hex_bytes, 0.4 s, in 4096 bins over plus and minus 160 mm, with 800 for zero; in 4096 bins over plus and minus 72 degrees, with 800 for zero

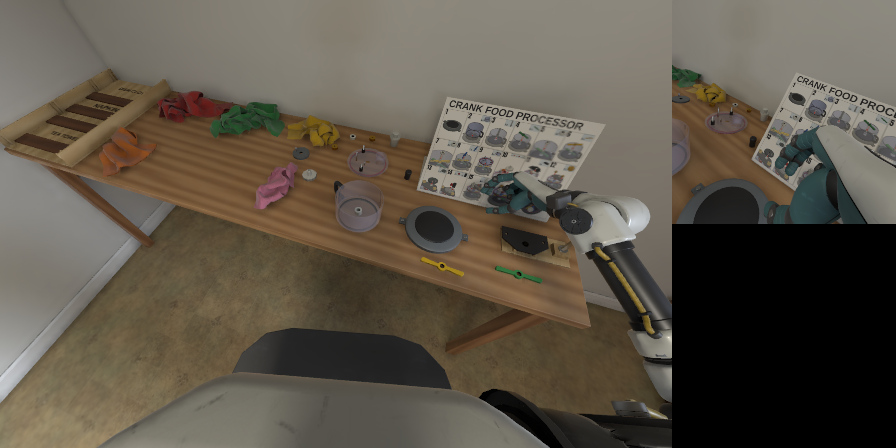R 384 495 410, -43 86 26, 4 -27 96, 37, tips 15 21 125, 24 73 125, 6 73 125, -10 40 66, -21 39 60. Base. Head 4 56. Camera 687, 0 83 56, 100 0 0

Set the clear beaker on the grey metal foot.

83D7AAA2A8F56F96979D2800800800800800800800800800800800800800800800800800800800800
